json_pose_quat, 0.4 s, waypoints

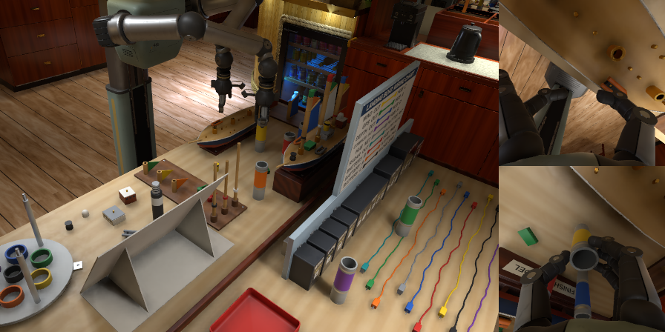R 642 16 966, 0 -1 -100, -54 84 -1, 38, tips 0 -25 144, 23 18 145, 0 30 147, -23 21 146. L 420 46 943, -2 3 -100, 46 -89 -4, 40, tips 0 30 129, 23 -103 129, 0 -28 131, -23 -102 129. Base. Camera 1283 -1258 1726, -39 72 -57, 85 52 7
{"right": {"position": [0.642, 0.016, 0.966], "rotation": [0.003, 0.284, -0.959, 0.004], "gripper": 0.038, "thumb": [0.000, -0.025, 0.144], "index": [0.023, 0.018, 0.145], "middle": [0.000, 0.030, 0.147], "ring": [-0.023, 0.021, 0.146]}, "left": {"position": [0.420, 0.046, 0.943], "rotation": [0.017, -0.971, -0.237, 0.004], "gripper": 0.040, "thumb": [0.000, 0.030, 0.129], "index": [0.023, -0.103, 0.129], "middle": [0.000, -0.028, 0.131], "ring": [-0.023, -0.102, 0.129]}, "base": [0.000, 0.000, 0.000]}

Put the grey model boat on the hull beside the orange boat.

{"right": {"rotation": [0.000, 0.284, -0.959, 0.003], "gripper": 0.042, "thumb": [0.000, -0.028, 0.145], "index": [0.023, 0.020, 0.145], "middle": [0.000, 0.032, 0.147], "ring": [-0.023, 0.023, 0.146]}, "left": {"gripper": 0.041, "thumb": [0.000, 0.031, 0.129], "index": [0.023, -0.102, 0.129], "middle": [0.000, -0.028, 0.130]}}
